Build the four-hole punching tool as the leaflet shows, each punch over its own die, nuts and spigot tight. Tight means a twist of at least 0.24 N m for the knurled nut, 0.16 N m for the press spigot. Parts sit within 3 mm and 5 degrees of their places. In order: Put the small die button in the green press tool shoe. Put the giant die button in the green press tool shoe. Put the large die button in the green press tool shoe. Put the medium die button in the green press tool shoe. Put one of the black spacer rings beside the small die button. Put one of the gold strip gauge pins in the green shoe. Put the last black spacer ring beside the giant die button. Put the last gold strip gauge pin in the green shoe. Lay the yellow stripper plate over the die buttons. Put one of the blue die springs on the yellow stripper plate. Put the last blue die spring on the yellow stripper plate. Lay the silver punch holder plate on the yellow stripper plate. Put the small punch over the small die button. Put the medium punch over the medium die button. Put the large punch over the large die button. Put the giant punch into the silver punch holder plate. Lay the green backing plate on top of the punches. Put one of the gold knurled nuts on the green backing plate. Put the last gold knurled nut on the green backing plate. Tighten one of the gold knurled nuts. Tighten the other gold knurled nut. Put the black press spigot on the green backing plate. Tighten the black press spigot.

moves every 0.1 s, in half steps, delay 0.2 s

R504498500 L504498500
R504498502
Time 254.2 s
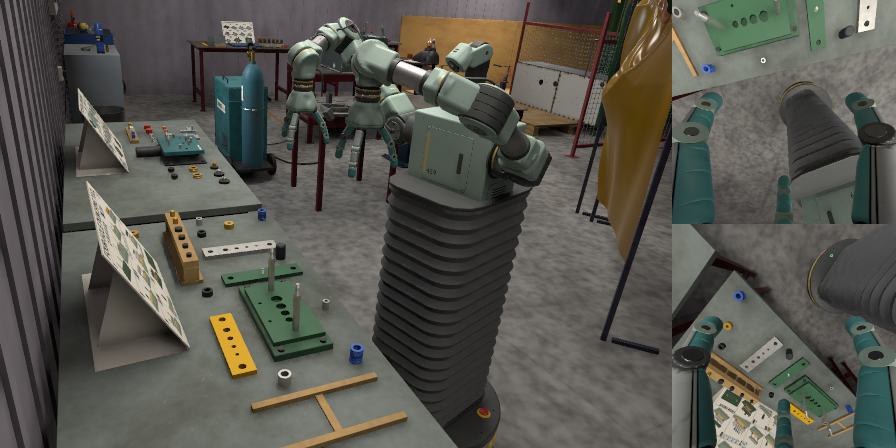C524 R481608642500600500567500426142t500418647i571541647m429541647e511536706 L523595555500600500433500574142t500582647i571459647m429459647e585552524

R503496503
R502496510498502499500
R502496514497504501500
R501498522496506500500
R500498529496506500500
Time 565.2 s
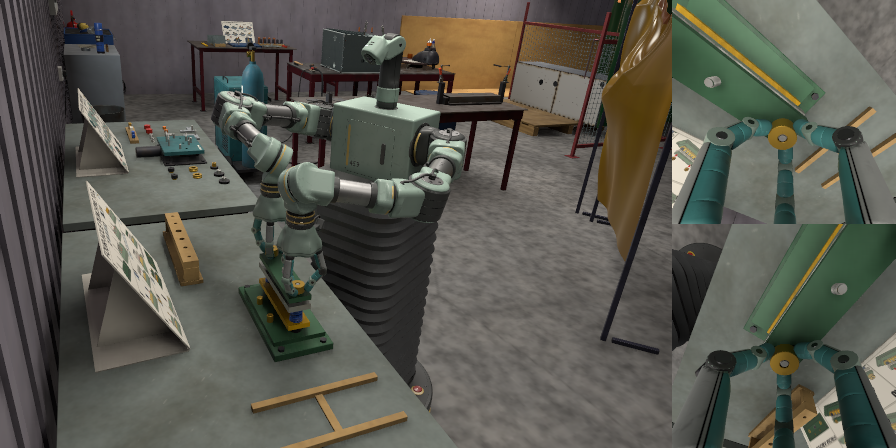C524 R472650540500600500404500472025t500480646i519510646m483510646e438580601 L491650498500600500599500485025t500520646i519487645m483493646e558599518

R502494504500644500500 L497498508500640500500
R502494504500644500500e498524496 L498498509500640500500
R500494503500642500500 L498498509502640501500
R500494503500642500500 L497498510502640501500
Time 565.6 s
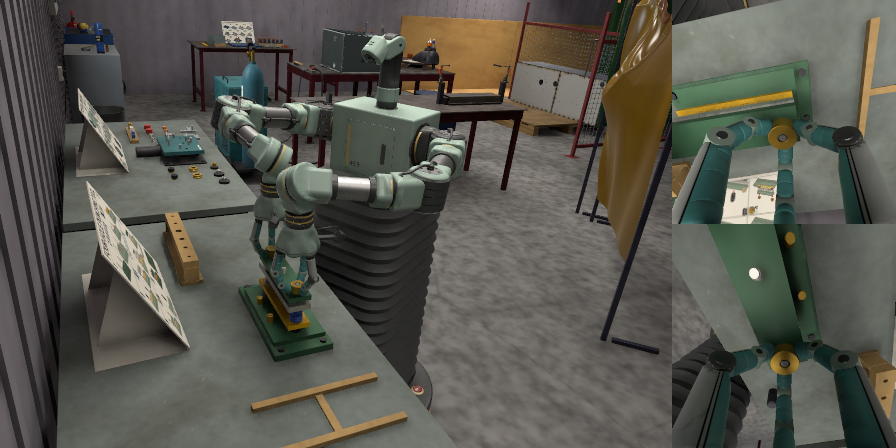C524 R472650540500600501417500556025t500480646i519510646m484510646e437583601 L490650498501600500553500415025t500520646i519488645m484493646e558594518

R500494503499644502500 L500498510500640500500m524509487
R500494503500644500500 L500498510500640500500
R500494503500644500500i476486486m521485486e502528494 L500498510500640500500e493496502
R500494503500644500500 L502498511500640500500e493492502
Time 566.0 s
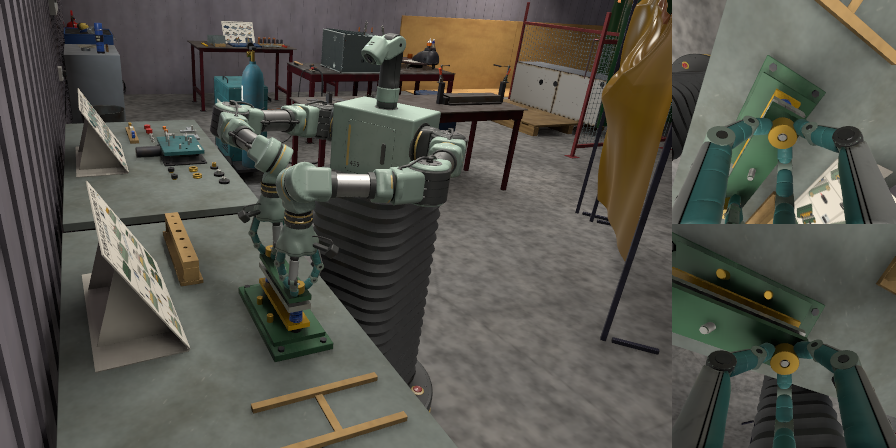C524 R472650539500600500491500600025t500480646i519510646m484510646e436587601 L490650499500600500470500404025t500520646i520488646m485492646e558590519

R500494503500644500500 L503496510500640500500e493492502
R500494503500644500500 L503496510500640500500i477514486m521509487
R500494503500644500500 L504496508502640501500
R500494503500644500500 L504496508502640501500
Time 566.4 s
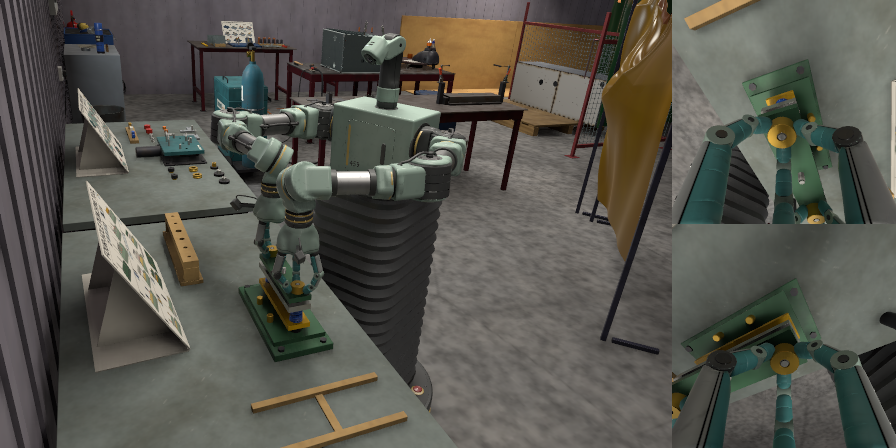C524 R472650539500600500571500570025t500480646i519510646m483510646e436592600 L490650499501600500408500460025t500520646i522489646m486491646e558588519

R499494504500642500500 L505496506500640500500
R501494506500642500500 L505496504500640500500
R501494506500644500500e506538495 L503496502500640500500m520511488
R502494504500644500500 L503496502502640501500
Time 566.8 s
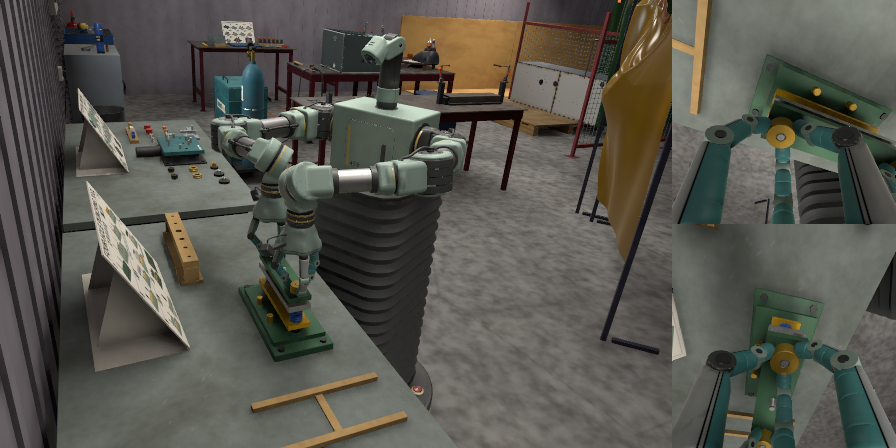C524 R472650539500600500599500490025t500480646i519510646m483509646e436596600 L491650500500600500410501543025t500519645i522488646m486490646e559585519

R502492504500644500500 L502496504502640501500
R504492505500634500500 L500496503500640500500
R504492505498594499500 L500496503500640500500
R504492505498548499500 L499496504500632500500t500484492i476516486m522512486
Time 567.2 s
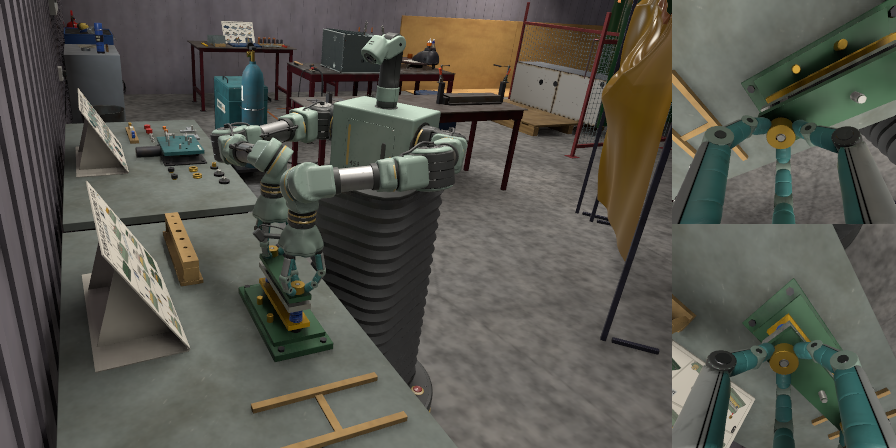C524 R472650539500600500556501417025t500479647i519510646m483509646e437603599 L491650499500600500474500597025t500519645i521487646m485491646e559583519

L499496504502594501500
L498496506
hold
Li478517486m523510486
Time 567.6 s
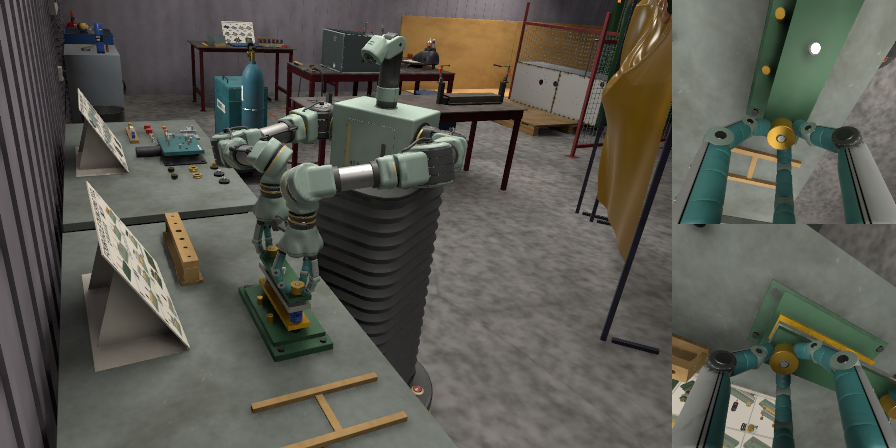C524 R472650539500600500537500407025t500479647i518510646m483509646e437604599 L491650498500600500535500594025t500519645i520487645m484491646e559581519

Ri478486487
R501496506500500500500 L501496506500500500500
hold
hold
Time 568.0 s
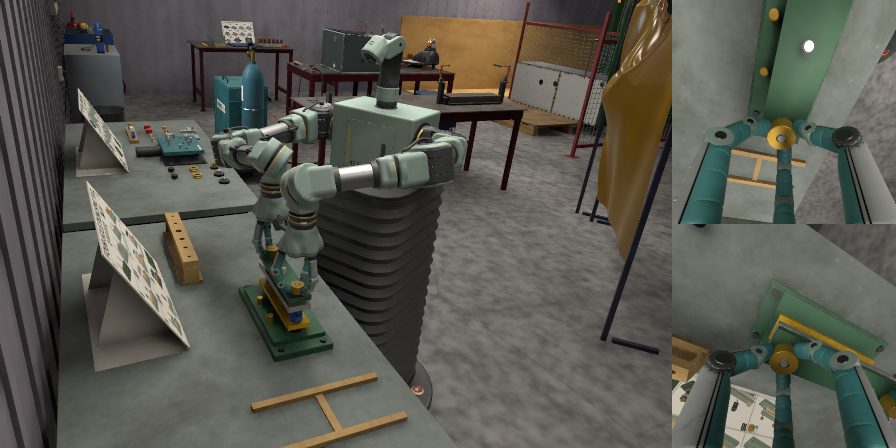C524 R472650539500600500537500407025t500479647i518510646m483509646e437604599 L491650498500600500536500593025t500519645i520487645m484491646e559581519

L501496506
R499496504500500500500 L501496506500500500500
hold
Lm523509486
hold
Rt500519491i479486487m520486487 Li479516487m522509487
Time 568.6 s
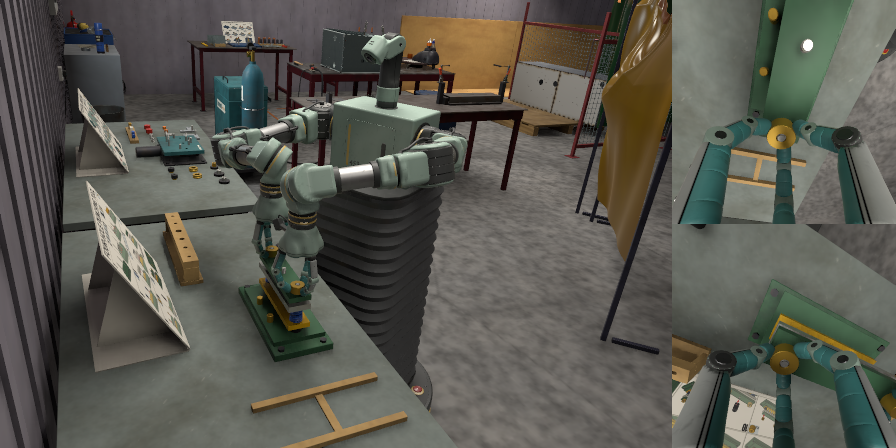C524 R472650539500600500536500407025t500480647i519510646m483509646e437604599 L492650498500600500536500593025t500519645i520487645m485491646e559581519

R502496504500496500500t500509496i489493495m510493495 L501496506500496500500t500492497i489508495m511505495
R502494504499492502500t500499500i500500501m500500501 L500496507500492500500t500501500i499500500m500501500
R502494504499464502500t500498500i501501500m499501500 L498496506500466500500t500502500i501499500m498500500
R502496504498424499500t500498500i502501500m498501500 L496496505500424500500t500503500i502499500m498499500
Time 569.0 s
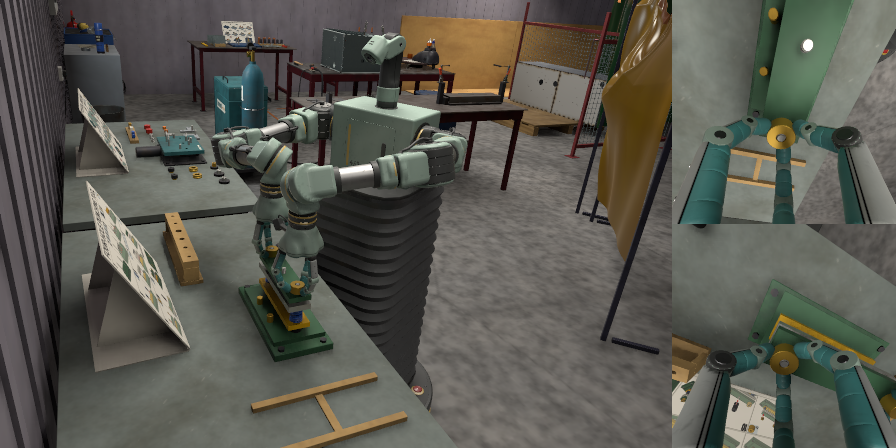C524 R472650539500600500538500407027t500478647i519511647m482509646e437604599 L492650498500600500535500594027t500520646i521487646m484490646e559581519

R500496503500388500500t500497500i503501499m498502499 L498498503500388500500t500503500i503498500m498499500
R500498503500370500500t500495499i505502499m497503499 L499496502500370500500t500503500m498499499
R499498504500364500500t500496500i504502500m496504500 L499496502498364499500i500500499
R499498504500364500500m497503500 L500496500498362499500i498501500
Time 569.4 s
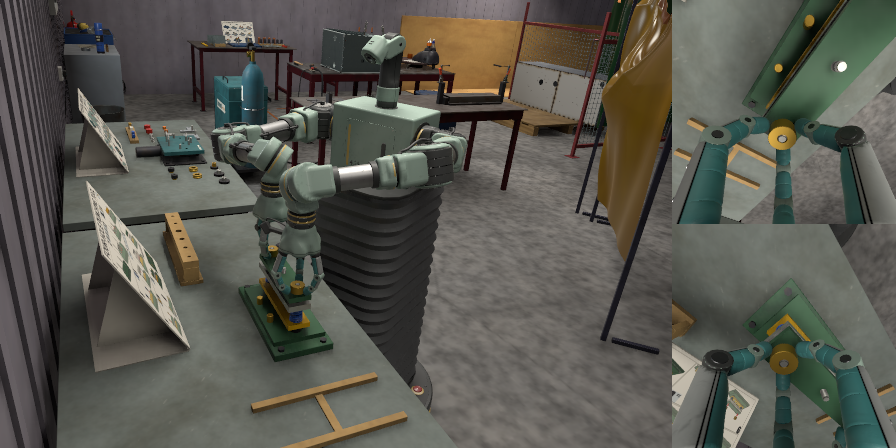C524 R472650539500600500582500443034t500474647i522512646m479511646e436600600 L491650499500600500479499598034t500524646i524485646m481488647e558582519

R500498503500364500500 L500498503500362500500t500502500i499501500m496498500
R499496502500362500500 L502500501500362500500
R499496502500362500500e502478501 L502498501500362500500t500502501
R500496503500362500500 L502498501500362500500t500502501i501500501m498499501
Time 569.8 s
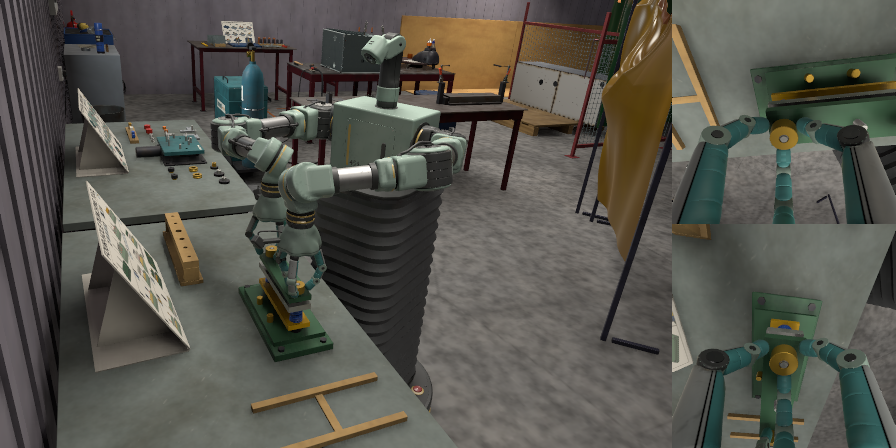C524 R472650539500600500597500524040t500472647i524514647m476514646e436594600 L491650498500600500413500549036t500526646i523486646m478487646e558584519

R500498503500362500500 L502498504498362499500
R500496503500362500500 L502496504498362499500
R500496503500362500500 L502496504498362499500
R502498504500362500500 L500498503500362500500
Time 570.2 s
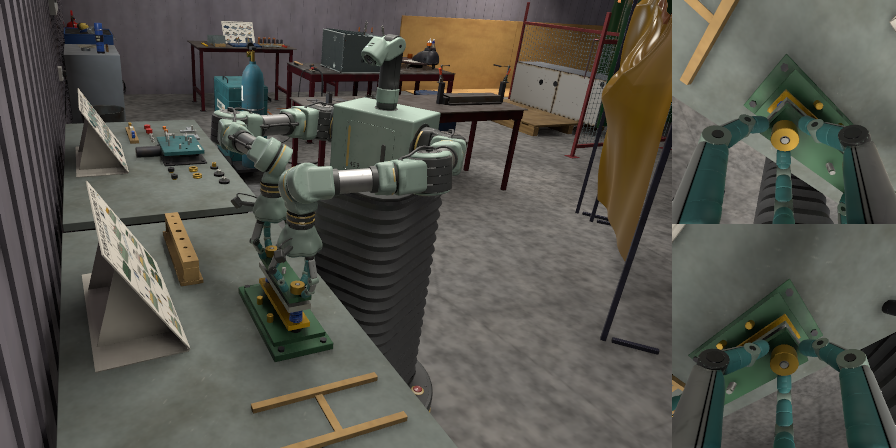C524 R472650539500600500546500589040t500472647i524514647m476514646e436589600 L491650498500600500406500467040t500528647i524486647m476486647e558586519

R500498503500362500500 L500498503500362500500
R500498503501362498500 L500498503500362500500e496526499
R500496503500364500500e505486496 L500498503500362500500
R500496503500364500500 L502498501500362500500
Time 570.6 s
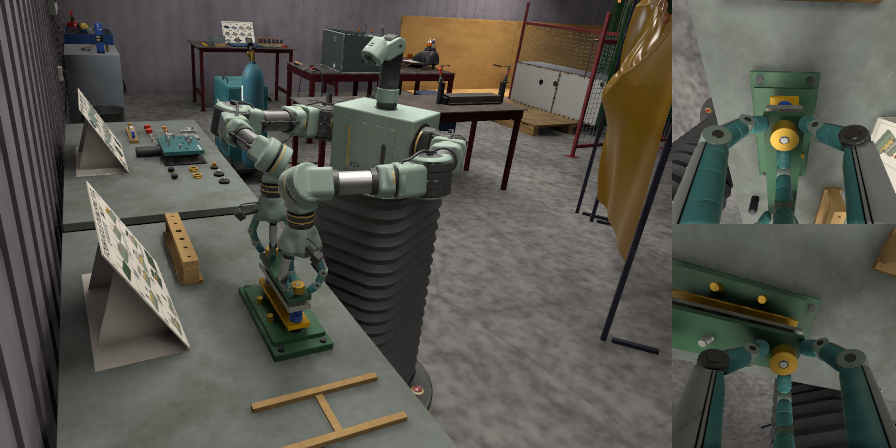C524 R472650539500600500464500593040t500472647i524514647m476514646e437585600 L491650498500600500463500407040t500528647i524486647m476486647e559589518

R500500503500362500500 L503500502498362499500
R500498503500362500500 L502496504498362499500
R500496503500362500500 L501496506500362500500
R500496503500362500500 L499496504500362500500
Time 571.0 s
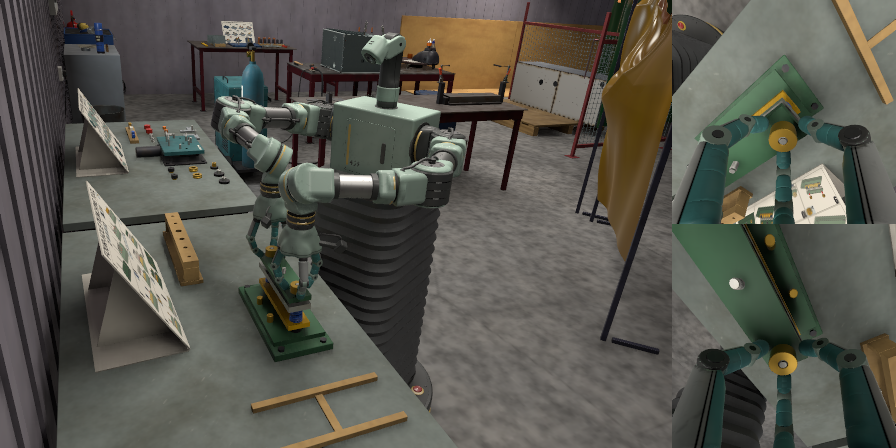C524 R472650539500600500406499535040t500472647i524514647m476514646e438582600 L491650498500600500545500411040t500528647i524486647m476486647e559593518

R500496503500362500500 L499496504500362500500
R503498502501362498500 L500498503500362500500
R502498504501362498500 L500498503500362500500
R503498502500362500500 L502498504500362500500
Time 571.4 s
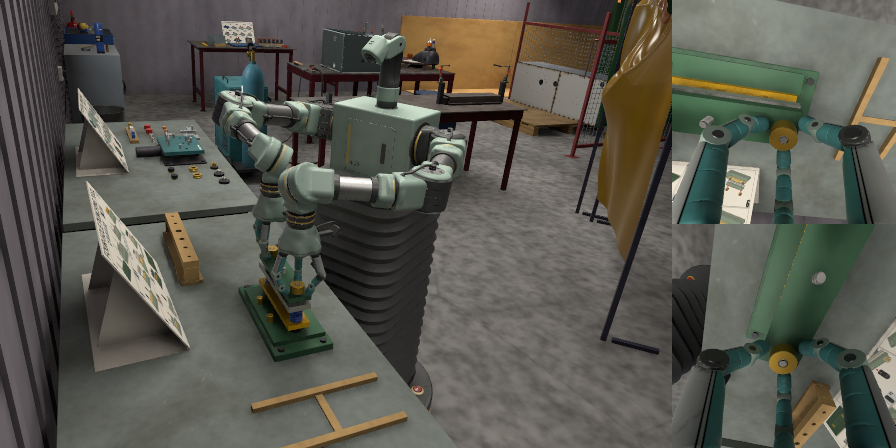C524 R472650539499600500407499462040t500472647i524514647m476514646e438579600 L491650498500600500594500465040t500528647i524486647m476486647e559595518

R500496503500392500500 L502498504500392500500
R500498503500438500500 L502498504500438500500
hold
hold
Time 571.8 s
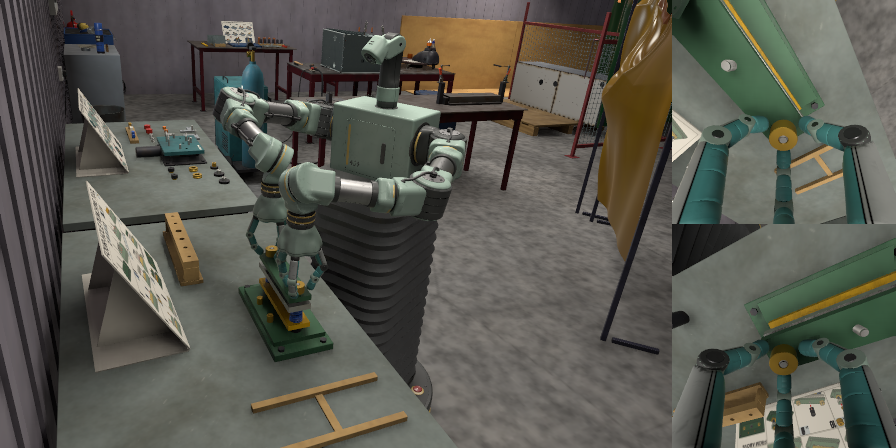C524 R472650539499600500461500408040t500472647i524514647m476514646e440576600 L491650498500600500591500541040t500528647i524486647m476486647e559599518

hold
Rt500501500i499500500 L500496503t500499500i499501500m501501500
R502498504500502500500t500506500i496498500m503498500 L500496503500502500500t500495500i495503500m505503500
R502496504500506500500 L500496503500506500500
R502498504500508500500t500506500i496498500m503498501 L500496503498508499500t500495500i495503500m505503500
R500498503500508500500t500506500i496498500m503498500 L500498503498508499500t500495500i495503500m505503500
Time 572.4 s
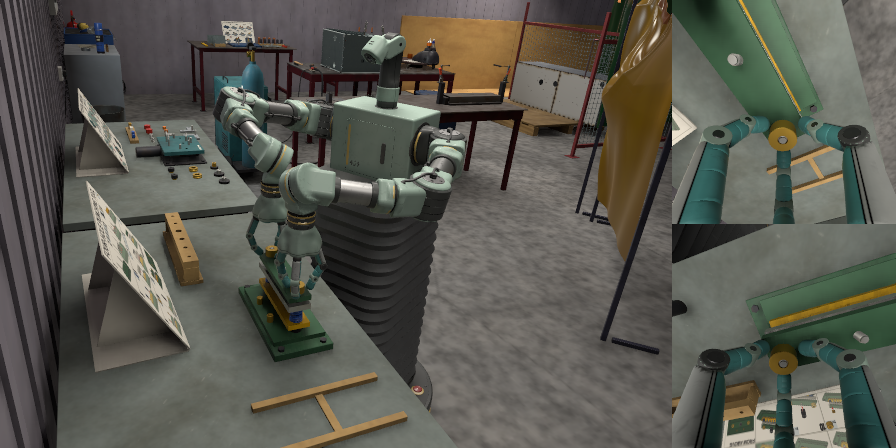C524 R472650539500600500462500407036t500475647i523513647m477514646e440576600 L491650498500600501590500543034t500525647i522487647m478487647e558599518

R499498502498508499500t500501500i496498500m504498500 L502498504500508500500t500495500i499501500m505503500
R499498502498514499500i498499500m505497500 L501498506500514500500t500497499i495503498m505503498
R499498502500544500500t500507498i495497498m505497498e497518498 L501498506500546500500t500490495i486508493m514508492
R500498503500580500500t500515494i485492493m513492493 L499498504500582500500t500486493i481512489m520511488
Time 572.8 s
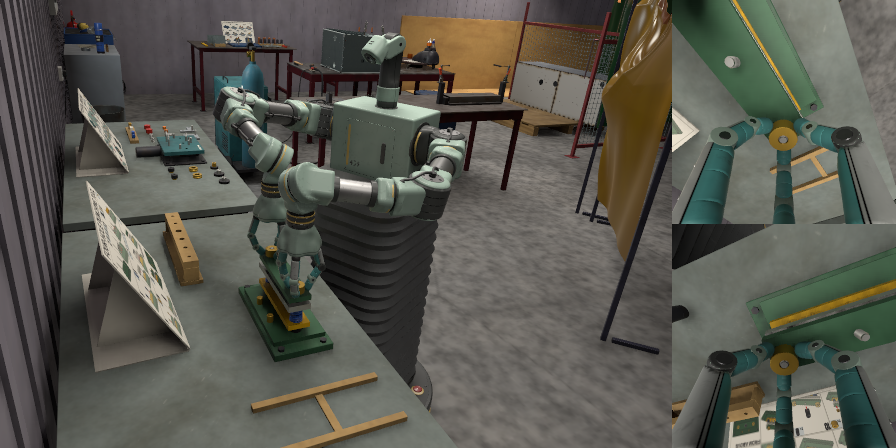C524 R472650539500600500458500409030t500478648i520511647m480512647e439577600 L491650498500600500592500538028t500521647i520488648m481489648e558599518

R500498503500610500500t500522489i477488486m521487487 L500498503500612500500
R500496503499628502500t500522489i476487485m522485486 L500496503500628500500t500487494i484512491m520509490
R499496502499634502500 L500496503500636500500
R499496502500638500500 L500496503500640500500t500486493i483512490m521509489e490488503
